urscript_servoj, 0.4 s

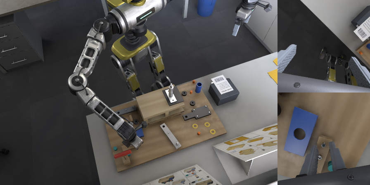R joints 76 60 -99 73 -84 68 -88, 471 -406 59, -2 10 -99, 99 17 0, 24. L joints 134 63 -127 97 108 -90 38, 431 364 310, 1 0 -100, 17 -99 0, 110. Torso joints 441. Base. Camera 833 -533 1109, -47 27 -84, 62 78 -10
servoj([1.3333, 1.0511, -1.7246, 1.2760, -1.4692, 1.1866, -1.5433]) # right
rq_move(200) # right
servoj([2.3333, 1.1038, -2.2239, 1.6948, 1.8881, -1.5747, 0.6546]) # left
rq_move(0) # left
set_torso([0.441])
set_base([0.000, 0.000, 0.0000])

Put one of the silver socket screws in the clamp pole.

servoj([1.3147, 1.0417, -1.7239, 1.2568, -1.4642, 1.1698, -1.5556]) # right
rq_move(201) # right
set_base([0.000, 0.000, 0.0001])
